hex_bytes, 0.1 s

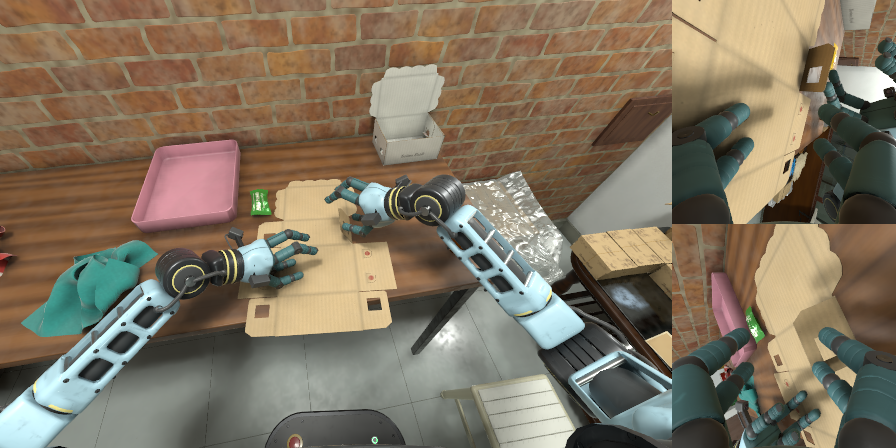R 18 462 410, -66 60 45, 50 80 -34, 60, tips 19 -38 131, 19 39 131, -19 36 132, -19 -38 131. L -74 502 310, 75 50 44, 44 -86 25, 60, tips 19 38 131, 19 -38 132, -19 -38 132, -19 38 131. Base. Head -2 52. Camera 547, 0 78 62, 100 0 0

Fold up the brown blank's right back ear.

7D484A8807FA7DB7E276A8008008008008008008008008008008008008037FE7FE80080080050A800800800800800800800800800800800800800800800800800
